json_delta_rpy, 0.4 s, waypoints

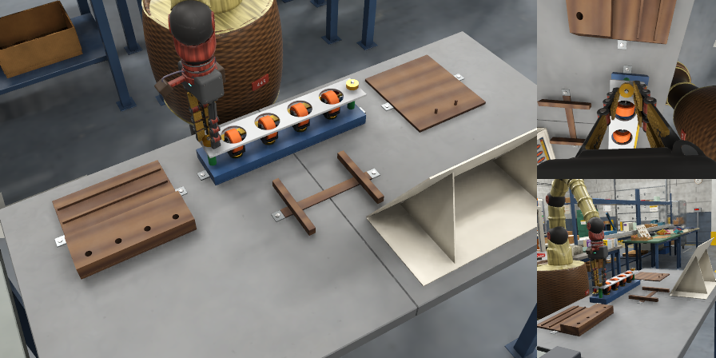R 419 -325 112, 0 -1 -100, -99 12 0, 28. Camera 1237 -832 992, -53 43 -73, 67 74 -5

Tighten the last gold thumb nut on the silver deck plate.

{"arm": {"position": {"x": 2.5, "y": -2.1, "z": 0.1}, "rotation": {"roll": 0.5, "pitch": -0.2, "yaw": -53.4}, "grip": 0.13}}
